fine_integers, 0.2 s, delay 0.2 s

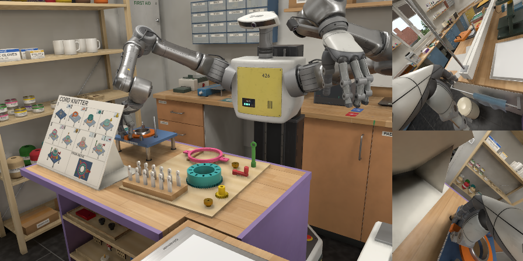R 580 -382 942, -4 -1 -100, -6 -100 1, 19, tips 15 32 134, 26 67 136, 7 67 135, -11 47 60. L 681 464 1195, 0 0 -100, -72 -69 0, 104, tips 9 10 133, 25 -112 135, 6 -113 135, -11 -113 131. Base. Camera 1480 651 1362, -77 -57 -30, -58 81 -5
57964,-38249,94238,31327,-952,-633,1934,1546,3165,13395,2616,6733,13593,652,6705,13464,-1068,4681,6023,68111,46390,119516,-28909,12267,53,10370,877,992,13309,2488,-11241,13486,650,-11261,13530,-1132,-11321,13130,0,0,0

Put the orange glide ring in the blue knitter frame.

57998,-38161,95608,31332,-951,-632,2324,1545,3140,13400,2617,6974,13594,650,7127,13564,-1067,4634,6124,68092,46380,119542,-28910,12267,49,10370,877,992,13309,2488,-11242,13486,650,-11261,13530,-1132,-11321,13130,0,-1,3
